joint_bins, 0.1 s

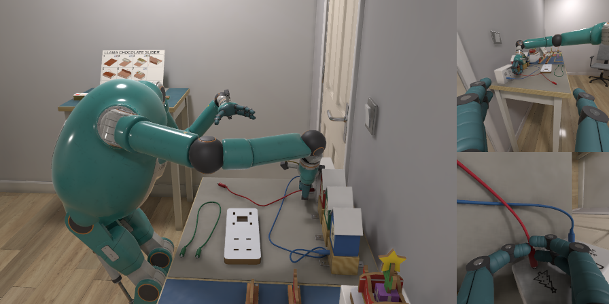R joints 97 62 -67 66 -64 75 122, 628 -203 26, 2 50 -87, 16 85 50, 1, tips 0 -12 130, 12 3 132, -12 9 130. L joints 30 28 31 126 -71 84 -137, 401 185 148, 25 -97 -7, -96 -24 -13, 126, tips 0 75 145, 12 -74 147, -12 -74 147. Torso joints 400. Base. Camera 431 -1385 623, -3 93 -37, 100 3 -2

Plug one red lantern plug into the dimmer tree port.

128 130 128 131 128 126 130 0 128 128 128 128 128 128 128 128 128 128 128 128 129 128 128 128 255 128 128 128 128 128 128 128 128 128 128 128 128 128
